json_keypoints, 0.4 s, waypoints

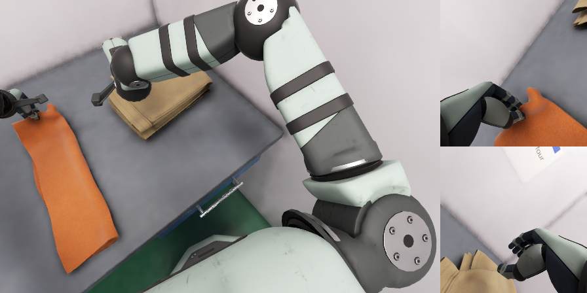R 668 6 971, 64 1 -77, 77 2 64, 33, tips 13 16 105, 17 62 105, 3 62 105, -10 63 103. L 690 278 872, 10 2 -99, -98 -17 -10, 3, tips 11 -28 105, 18 -44 106, 4 -43 107, -11 -40 103. Base. Head -26 60. Camera 116 -28 1359, 44 -22 -87, -44 -90 0
{"right": {"points": [592.1, 4.1, 1063.3, 648.0, 5.2, 953.8, 689.0, 6.5, 987.7], "thumb": [12.8, 16.3, 104.8], "index": [17.4, 62.1, 105.4], "middle": [3.5, 62.0, 105.1], "ring": [-10.5, 62.6, 102.6]}, "left": {"points": [677.5, 276.2, 991.5, 678.7, 276.2, 870.9, 701.2, 280.1, 873.3], "thumb": [11.4, -28.1, 104.7], "index": [18.2, -44.0, 105.6], "middle": [3.5, -43.4, 106.9], "ring": [-10.7, -40.0, 102.8]}, "base": [0.0, 0.0, 0.000], "head": [-0.451, 1.051]}

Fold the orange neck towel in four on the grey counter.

{"right": {"points": [591.8, 4.4, 1063.4, 647.7, 5.5, 953.9, 688.7, 6.8, 987.8], "thumb": [12.7, 16.6, 104.8], "middle": [3.7, 61.8, 105.7], "ring": [-10.4, 62.6, 102.5]}, "left": {"points": [669.1, 275.0, 998.5, 675.1, 276.0, 878.3, 694.7, 279.5, 880.9], "thumb": [19.1, -71.0, 78.4], "index": [15.0, -19.2, 91.4], "middle": [4.6, -26.1, 96.5], "ring": [-10.1, -37.6, 101.7]}, "base": [0.1, 0.0, 0.000]}
